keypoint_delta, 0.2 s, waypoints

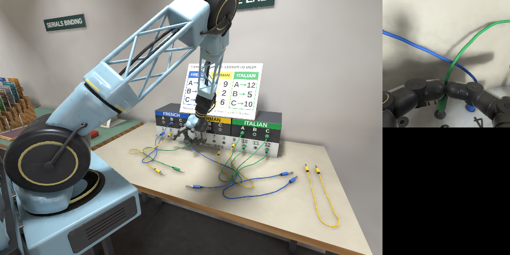R -8 458 966, -27 93 23, -89 -33 31, 0, tips 0 -13 159, 30 95 176, 0 8 161, -30 95 176. Base. Camera 501, -1 36 93, 100 2 0

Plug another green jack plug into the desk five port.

R503499507500500501500500501t500515489i500499500m500476483r500500500 B500500500
